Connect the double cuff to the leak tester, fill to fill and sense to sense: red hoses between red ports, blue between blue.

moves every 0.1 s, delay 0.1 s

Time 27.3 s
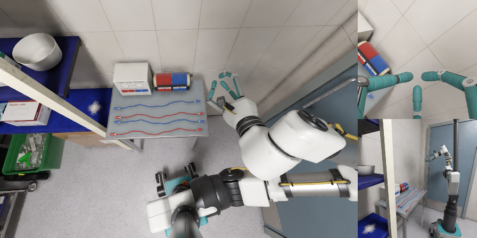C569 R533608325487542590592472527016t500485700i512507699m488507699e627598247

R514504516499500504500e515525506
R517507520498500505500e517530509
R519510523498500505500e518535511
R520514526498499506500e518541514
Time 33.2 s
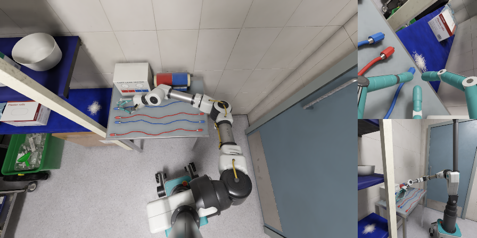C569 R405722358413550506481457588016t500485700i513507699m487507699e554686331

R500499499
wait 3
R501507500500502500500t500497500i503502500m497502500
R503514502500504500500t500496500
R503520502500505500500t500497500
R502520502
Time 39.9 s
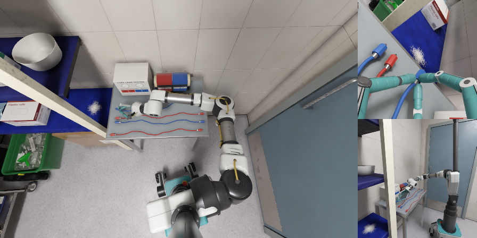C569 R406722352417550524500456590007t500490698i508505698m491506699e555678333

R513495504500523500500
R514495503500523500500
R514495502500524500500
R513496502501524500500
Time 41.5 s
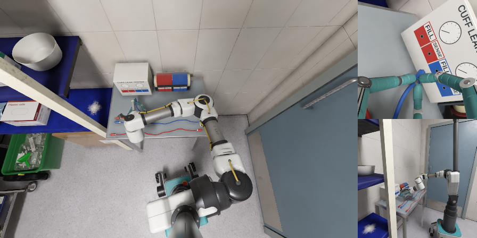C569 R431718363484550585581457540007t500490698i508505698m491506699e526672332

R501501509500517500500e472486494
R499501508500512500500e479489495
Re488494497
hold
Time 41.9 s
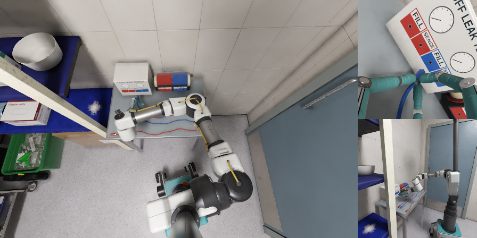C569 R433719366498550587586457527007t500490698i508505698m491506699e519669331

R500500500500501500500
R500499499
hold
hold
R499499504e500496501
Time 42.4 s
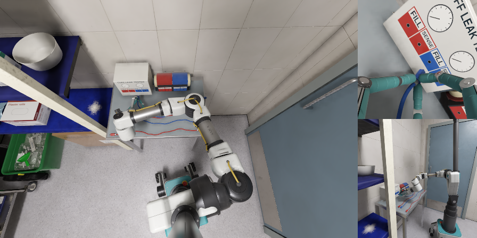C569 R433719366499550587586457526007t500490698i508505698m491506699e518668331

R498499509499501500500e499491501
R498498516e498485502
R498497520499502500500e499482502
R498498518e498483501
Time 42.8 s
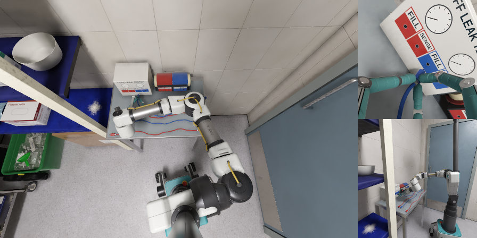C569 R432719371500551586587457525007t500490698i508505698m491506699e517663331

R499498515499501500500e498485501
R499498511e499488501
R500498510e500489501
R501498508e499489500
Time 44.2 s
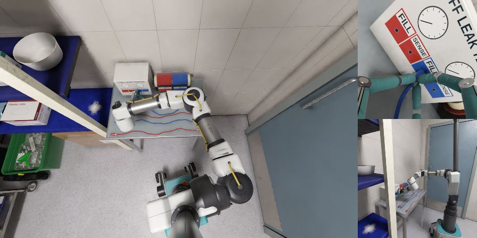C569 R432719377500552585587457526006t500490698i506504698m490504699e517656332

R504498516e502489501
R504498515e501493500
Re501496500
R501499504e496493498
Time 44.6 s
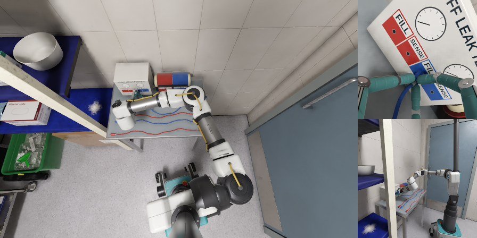C569 R433719379500552585587457526006t500489698i505503697m489504698e517652332

R500501498e492490497
R499501495e492491497
R499501493e493495497
hold
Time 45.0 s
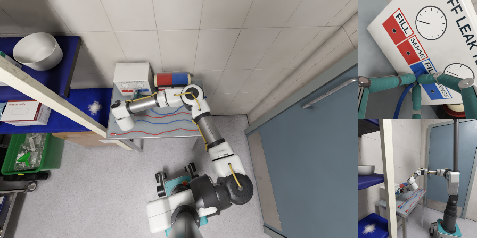C569 R433719378501552586587457525006t500490698i506504698m490505699e515649331

hold
hold
hold
Ri497497499m505496498
Rt500499500i501500500m501498499
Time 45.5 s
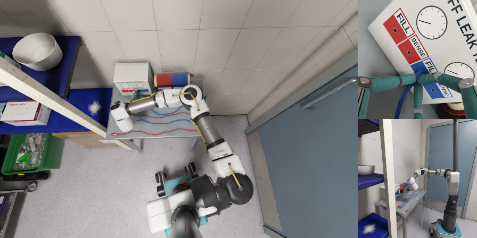C569 R432719377501551586587457525004t500491698i505504697m493506698e513648330

Rt500496501i506503502m496500501
Rt500494501i507504502m494501501
Rt500495501i507503502m494501501
Ri503501501
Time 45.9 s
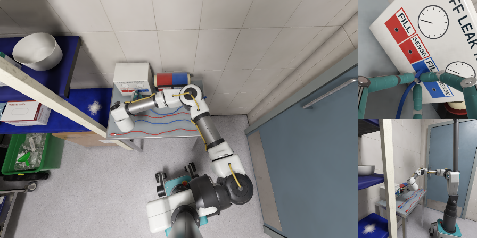C569 R432719377501552586587457525014t500486699i511507699m489507699e513648330

R500497498m499501500
R500495496
R500491493499499500500
R500487489498497500500
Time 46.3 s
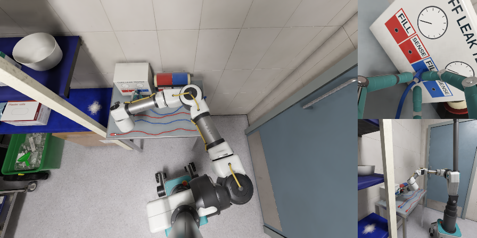C569 R432719376501552586587457525017t500485699i513507700m487508699e513648330

R501483488495494500500
R502481487492490499500
R502480487489486499500
R502482487487483498500
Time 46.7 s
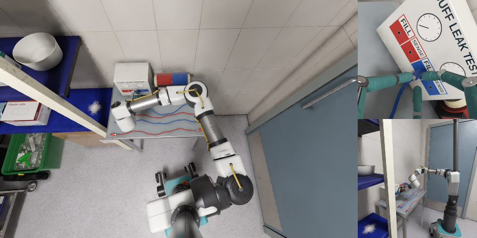C569 R432713372493559581583459537017t500485699i513507700m487508699e521643333

R499484486486481498500
R497488484486481497500
R494491481487480496500
R491494479488480496500
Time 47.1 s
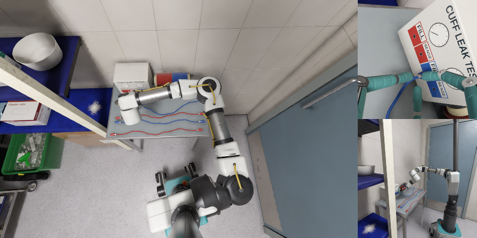C569 R431710366480570569573464558017t500485699i513507700m487508699e530640335

R490497477490479496500
R488498475491479496500
R488498474493478496500
R488499473494478496500
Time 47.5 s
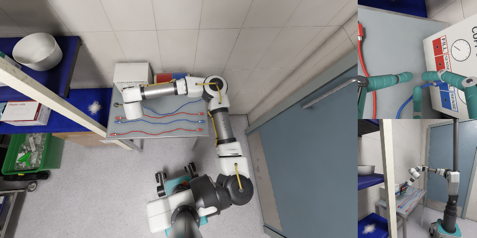C569 R426710357467579552552469580017t500485699i513507700m487508699e536640336

R488499473496477497500
R488499473498477499500
R488500473500477501500
R488500472501477502500
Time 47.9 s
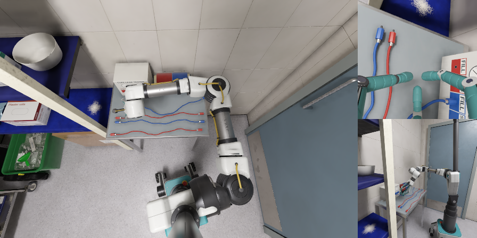C569 R422710348458581540530471591017t500485699i513507700m487508699e539641336

R489501473502477504500
R489502475503477506500
R490505479504478508500
R492508485504479509500
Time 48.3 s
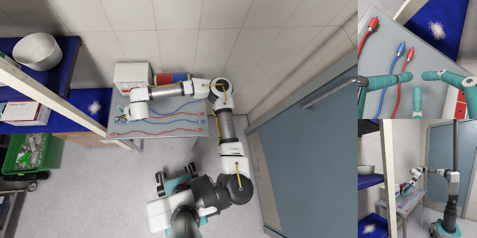C569 R417710339445578529506469595017t500485699i513507700m487508699e543644337

R493512490504479511500
R494516496504480512500
R495519499503480513500
R495519500503481514500
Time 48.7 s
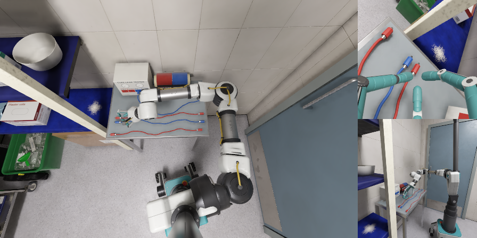C569 R414715335428568515485464592017t500485699i513507700m487508699e553656337

R495519501502482514500
R495518501502483514500
R495515502501485513500
R496511502501489511500
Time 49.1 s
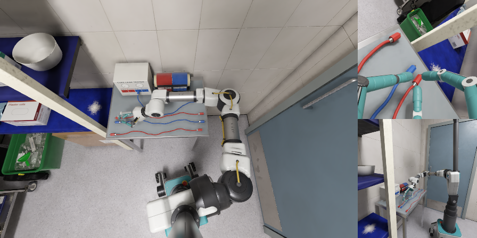C569 R411721334417556500473459587017t500485699i513507700m487508699e560670335

R497506501501493508500
R498503500
hold
hold
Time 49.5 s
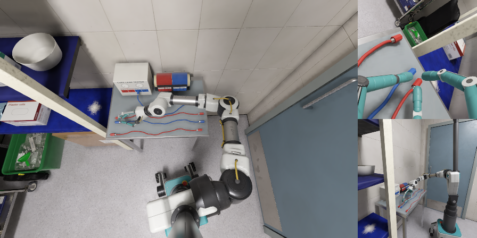C569 R410722335413550495471456585017t500485699i513507700m487508699e561678333

hold
hold
R494506498e495504500
R488514497500499500500e489510499
R483521496e484516497
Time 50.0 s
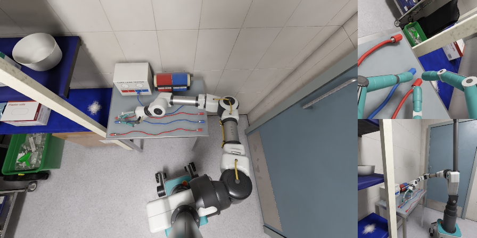C569 R410722335413550495471456585017t500485699i513507700m487508699e561678333

R482524496
R485520497
R488515497
R491507499
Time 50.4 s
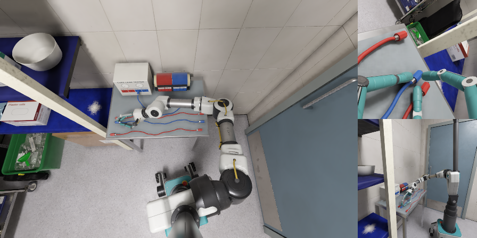C569 R404731334413550494470457585017t500485699i513507700m487508699e555684331

R492504498
R493503498m498499501
R495503498t500503500i497498499m499499501
Rt500505500i495497499m501497501
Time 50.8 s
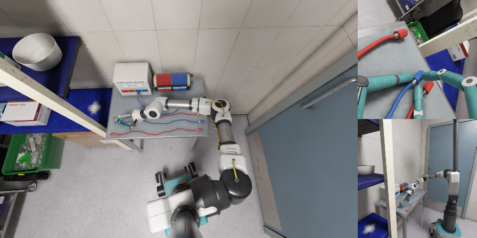C569 R402732334413549495470456585016t500485699i513507700m490508698e553685332

R497504498i495497500
Rt500501500i496498500m497499501
R498504497t500502499i499500499m499498500
Rt500508497i491495496m506493497
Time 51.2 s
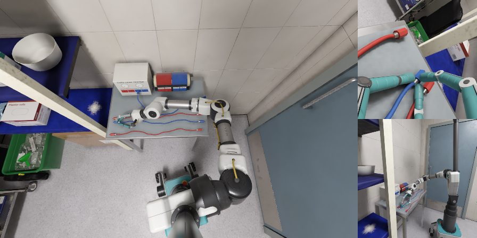C569 R401732335413549495470456585009t500489700i509505700m492508699e552685332

hold
hold
R498502497m505493498
R498499497t500508498i490494496m507492498
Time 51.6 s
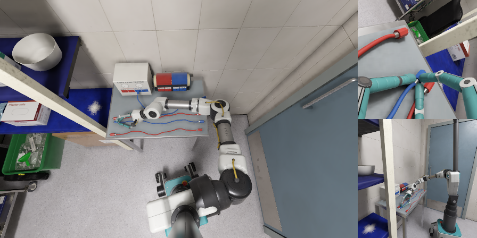C569 R401733335413549495470456585007t500491699i509505699m493508698e552685331

R499495497t500509497i488493495m508491497
R501488497t500510497i487492495m510490496
R502480497t500510496i486492494m512489494
R504473498t500511496i486492494m513489494
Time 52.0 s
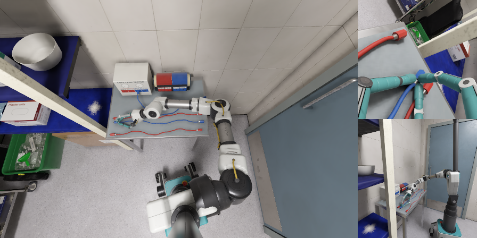C569 R402730334413550495470456585000t500493698i503502697m494506698e553683332

R504471499t500505499i496498499m506494498
R503479499t500505499i494497498m506496498
R501488498t500498502i502502503m498501502
Rt500502501i499500502m501499501
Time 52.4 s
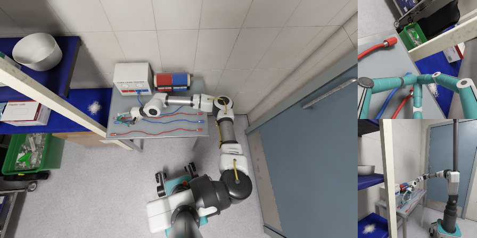C569 R404722334413550495470456585000t500493699i504502698m494504698e555678333

Rt500503501
Rt500505500i497498500m504497500
Rt500502499i497498499m502499499
Rt500506498i492495497m506496498
Rm507496497
R501500498i493496497m506496498
R503502499t500500499i499499498m501499499
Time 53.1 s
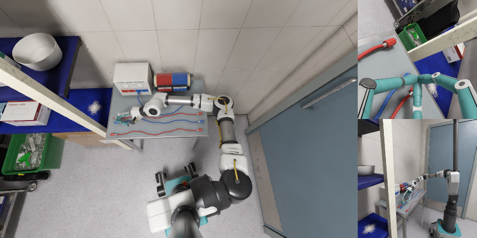C569 R404722334413549495470457585000t500495700i504503700m494503700e555678333

R507504499t500494499i505502499m496503499
R510507499t500491500i508504500m493504500
R512508498500501500500t500492500
R512510498i505503500
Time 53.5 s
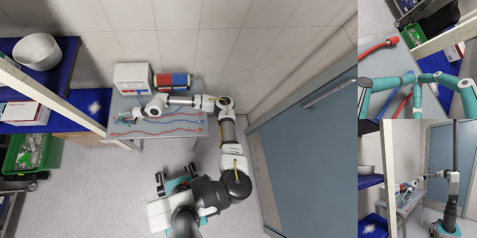C569 R406724334413550495470457585011t500488700i510506700m490506699e558680333

R511511499500501499500
R507514499
R503515498
R500514498
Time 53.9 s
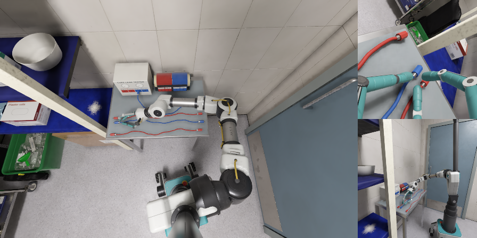C569 R410728334413550495471457585017t500485699i513508699m488507700e561681332

R499510496
R500506490
R500502484
R500501479
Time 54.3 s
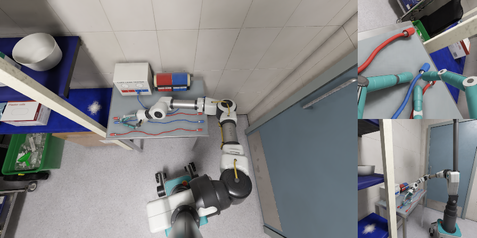C569 R410732333414550496471457585018t500485699i513508699m488510700e560683331

R499500480m499495499
R500499486
R499497492m499493499
R499493496m499493499
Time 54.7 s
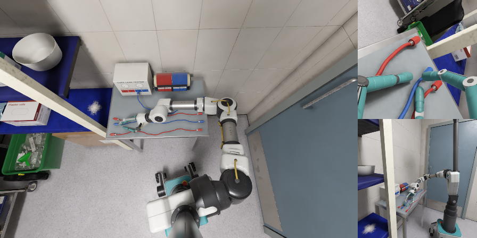C569 R410732328414550496471456585019t500485699i513508699m487511700e560681332

R499487498500499500500m499493500
R499480500500497500500e502495501
R498476502500496500500m501500500
R497477504500494500500m501503500
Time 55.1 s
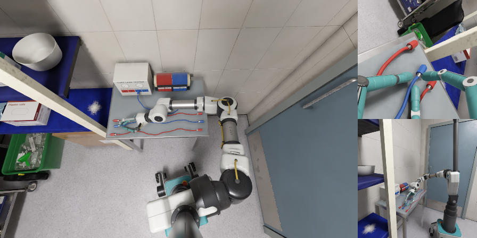C569 R410729327414550494469457585017t500485699i513508699m486504699e560679332

R497482503500494500500
Rm500502500
hold
Rm500501500
